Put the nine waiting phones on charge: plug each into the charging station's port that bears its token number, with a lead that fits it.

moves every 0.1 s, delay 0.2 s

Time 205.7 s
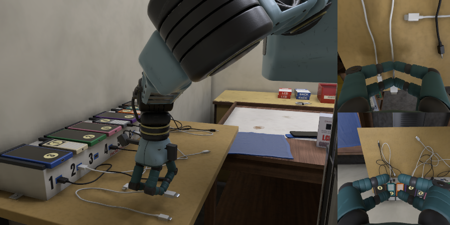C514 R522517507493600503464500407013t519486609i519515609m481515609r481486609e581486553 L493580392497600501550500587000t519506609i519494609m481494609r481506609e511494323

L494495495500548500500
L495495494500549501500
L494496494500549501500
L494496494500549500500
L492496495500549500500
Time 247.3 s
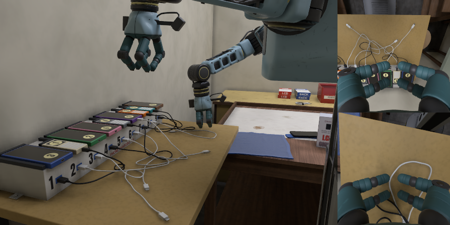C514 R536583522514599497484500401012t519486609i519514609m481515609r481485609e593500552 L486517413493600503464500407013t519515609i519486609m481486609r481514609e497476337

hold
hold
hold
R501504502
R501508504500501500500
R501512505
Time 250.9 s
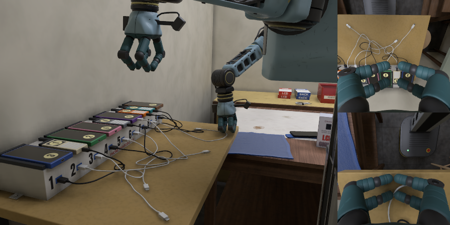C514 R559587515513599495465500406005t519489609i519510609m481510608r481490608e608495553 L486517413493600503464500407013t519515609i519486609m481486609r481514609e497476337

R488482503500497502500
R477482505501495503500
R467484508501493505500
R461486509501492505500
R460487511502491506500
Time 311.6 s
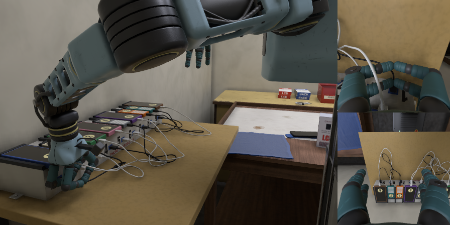C514 R527517505494600502465500406112t519434631i519566631m481566631r481434631e585480554 L448580402506599516464517408000t519507609i519494609m481493608r481507608e494495343

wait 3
Li500501499m500501499r500499499
Lt500503500i500497500m500497500r500503500
Lt500508501i500492501m500492501r500507501
Lt500508501i500491501m500491501r500508501
Lt500505500i500494500m500494500r500506501
Lm500497500
hold
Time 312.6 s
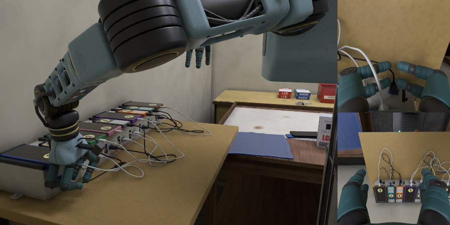C514 R527517505494600502465500406112t519434631i519566631m481566631r481434631e585480554 L448580402506599516464517408013t519514609i519486609m481486609r481514609e494495343

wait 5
L501500500
L500502500
L499503500
L499504500
L499503500
hold
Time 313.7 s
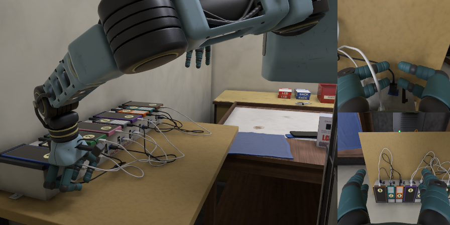C514 R527517505494600503465500406112t519434631i519566631m481566631r481434631e585480554 L448581402506599516464517408014t519515609i519485609m481485609r481515609e494495343

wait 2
L501500500t500495500i500505500m500505500r500495500
hold
Lt500495500i500505500m500505500r500495500
Lt500495500i500505500m500505500r500495500
Lt500495500i500505500m500500499r500495500
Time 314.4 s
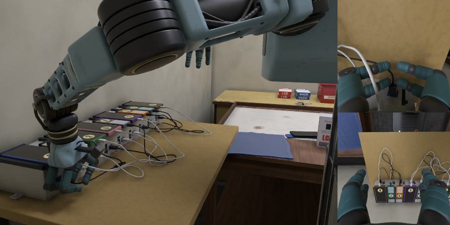C514 R527517505494600502465500406112t519434631i519566631m481566631r481434631e585480554 L447582402506599516464517408007t519511609i519488609m481488609r481512609e494496344

Lt500495500i500505500m500499500r500495500
Lt500495500i500505500r500500499
Lt500495500i500505500
Lt500495499i500506499r500501499
Li500507498
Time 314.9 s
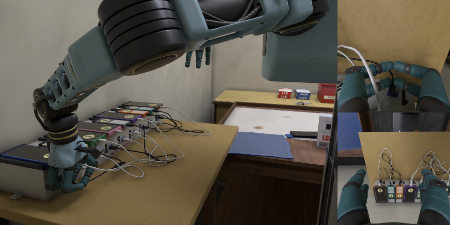C514 R527517505494600503465500406112t519434631i519566631m481566631r481434631e585480554 L447582402506599516464517408000t519505611i519493611m481489610r481508609e494496344

Lt500495495i500508493m500506496r500494496
Lt500490491i500515486m500513490r500487491
Lt500486485i500521477m500519482r500481483
Lt500485485i500521476m500520481r500481482
Li500521477m500519482
Lt500486487
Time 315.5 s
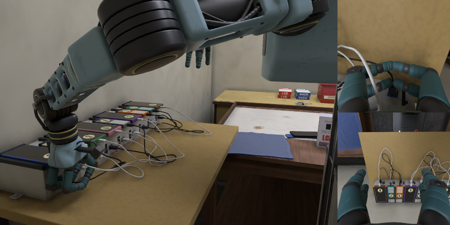C514 R527517505494600502465500406112t519434631i519566631m481566631r481434631e585480554 L447582402506599516464517408000t519503609i519494610m481491608r481506608e494496344

hold
hold
L502499499
hold
hold
Lr500483483
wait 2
L500499500
L499499501
L498499501
L498499501
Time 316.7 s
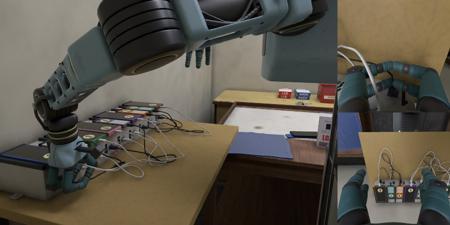C514 R527517505494600502465500406112t519434631i519566631m481566631r481434631e585480554 L447582402506599516464517408000t519503609i519494610m481491608r481505607e494496344

L497499501
hold
hold
hold
L499499501t500488488i500519480m500517484r500485485
Lt500497494i500509489m500509492r500494493
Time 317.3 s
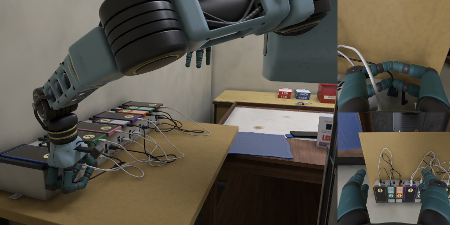C514 R527517505494600503465500406112t519434631i519566631m481566631r481434631e585480554 L447582402506599516464517408000t519503609i519494610m481491608r481505607e494496345

L500500500t500508499i500496497m500498499r500506500
L501500500t500511500i500491499m500494501r500510502
L502499499i500491501m500493501r500510503
Lm500494501r500509502
Lt500502501m500497501r500503501
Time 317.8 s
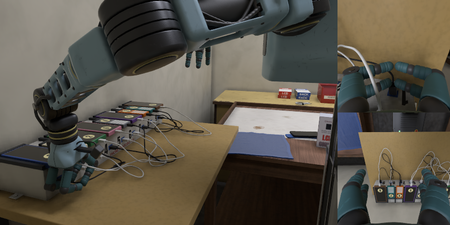C514 R527517505494600502465500406112t519434631i519566631m481566631r481434631e585480554 L447582402506599516464517408006t519512608i519490608m481488608r481511608e494496344

R502499499 L503498499m500499500
L502494500m500501500r500499500
L502490500r500499500
L501486500
L502485500t500506500i500494500m500495500r500505500
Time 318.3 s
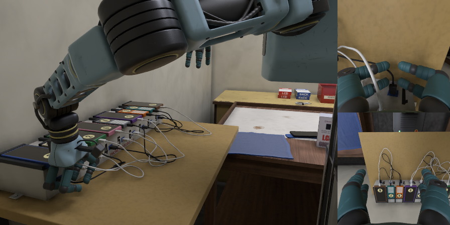C514 R527517505494600503465500406112t519434631i519566631m481566631r481434631e585480554 L448581402506599516464517408014t519515609i519485609m481484609r481516609e494496344

L503488501t500509500i500491500m500491500r500509500
L503491502r500508500
L503494503
L503496503
L503497503
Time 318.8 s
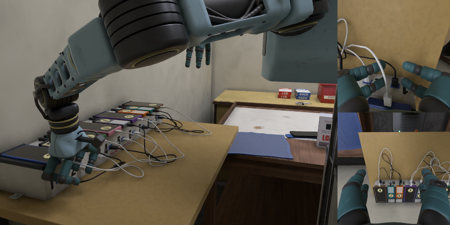C514 R527517505494600502465500406112t519434631i519566631m481566631r481434631e585480554 L448576402506599516464517408030t519523609i519478609m481477609r481523609e495494342

L503496503i500499500
L502491502
L502485501
L502480501e500491498
L502477500e500489497
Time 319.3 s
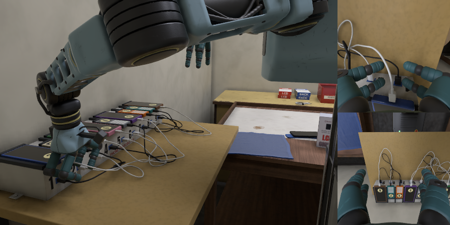C514 R527517505494600502465500406112t519434631i519566631m481566631r481434631e585480554 L449573403506599516464517408032t519524609i519476609m481476609r481524609e495493342

L501474500
L502472500
L503468499
L505465500t500503502i500497502m500497502r500503502
L511465501499500500500t500515513i500483516m500484516r500517516
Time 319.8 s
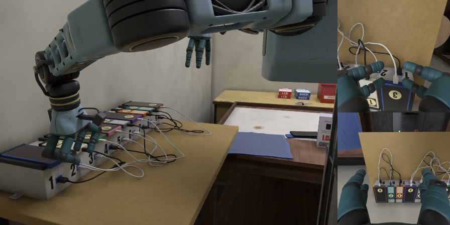C514 R527517505494600502465500406112t519434631i519566631m481566631r481434631e585480554 L449563403505599516464517408032t519524609i519476609m481476609r481524609e495489340

L517467502t500525521i500473522m500473522r500527522
L523470504498500501500t500537518i500462518m500462518r500538518
L527472505498500502500t500526509i500472509m500472509r500528509
L529473507497500502500i500483502m500482502r500518502
L530474507497500502500t500505500
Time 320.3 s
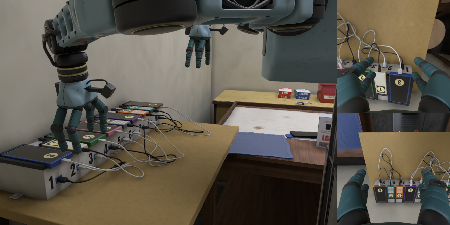C514 R527517505494600502465500406112t519434631i519566631m481566631r481434631e585480554 L455549404504599514464515408095t519556631i519445631m481445631r481555631e498485336

L530474507497500502500t500503500
L531474507497500502500
L530474507497500502500e502490498
L530474506497500501500e501490499
L530474506497500501500e500490500
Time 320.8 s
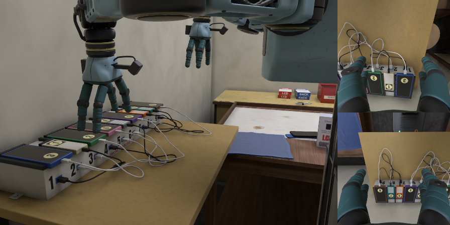C514 R527517505494600502465500406112t519434631i519566631m481566631r481434631e585480554 L467538407500599510464509407112t519566631i519434631m481433631r481567631e500482332

L531474507497500502500e499492501
L530474507497500502500e498489503
L530474507497500502500e497489504
L530474507
L530475507498500501500
